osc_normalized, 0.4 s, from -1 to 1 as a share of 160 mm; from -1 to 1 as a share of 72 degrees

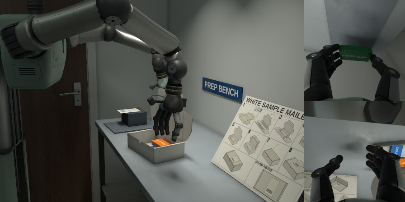R 561 -226 1034, -12 -6 -99, -46 89 0, 59, tips 0 -39 145, 23 38 147, 0 38 147, -23 38 146. L 626 487 1003, 23 13 -96, -48 88 0, 75, tips 0 49 145, 23 -44 147, 0 -44 147, -23 -40 147. Base. Camera 450 -1323 1391, 5 98 -21, 100 -5 0

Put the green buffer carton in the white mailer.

[0.000, 0.000, 0.000, 0.000, 0.000, 0.000, 0.05, 0.000, 0.000, 0.000, 0.000, 0.000, 0.000, 0.000, 0.000, 0.000, 0.000, 0.000, 0.000, -0.354, -0.480, 0.033, -0.012, 0.020, 0.000, 0.04, 0.000, 0.000, 0.000, 0.000, 0.000, 0.000, 0.000, 0.000, 0.000, 0.000, 0.000, 0.000, 0.000, 0.000, 0.000]
